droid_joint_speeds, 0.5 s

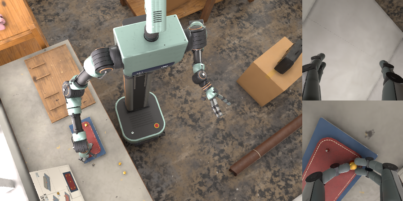R joints -12 37 83 37 -71 40, 343 -476 884, 2 -2 -100, 71 -70 3, 9, tips 0 -14 129, 12 12 131, -12 12 130. L joints -48 25 136 -58 -40 19, 385 371 1171, 90 36 -23, -43 78 -45, 126, tips 0 75 145, 12 -74 147, -12 -74 147. Torso joints 945. Base. Camera 694 -281 2539, -33 17 -93, 31 95 7

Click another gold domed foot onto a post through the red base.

[-0.02, 0.02, 0.04, 0.02, -0.02, 0.03, 1.00, 0.000, 0.000, 0.000, 0.000, -0.001, -0.002, 0.000, 0.000, 0.000, 0.00, 0.00, 0.00, 0.00, 0.00, 0.00, 0.00, 0.000, 0.000, 0.000, 0.000, 0.000, 0.000, 0.000, 0.000, 0.000, 0.001, 0.000, 0.000, 0.000]
